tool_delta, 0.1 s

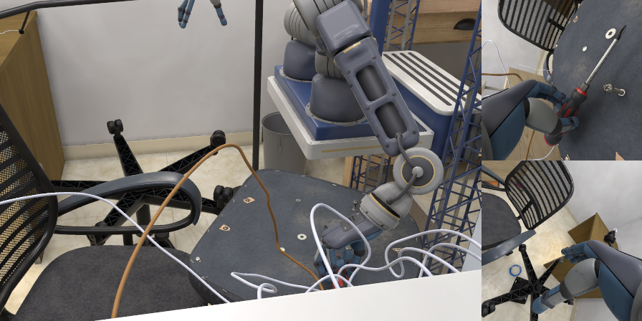R -90 337 1220, 0 100 0, -98 0 -18, 81, tips 13 -10 103, 18 89 104, 3 90 105, -11 90 102. L 167 589 619, 0 97 -23, 100 0 -1, 21, tips 13 -22 105, 20 -55 105, 5 -57 105, -8 -34 50. Camera 1289, 0 51 86, 100 -1 0

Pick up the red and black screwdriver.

R500500500500500500500 L504500478500500500485t502482495i499508498m500509497r500500498
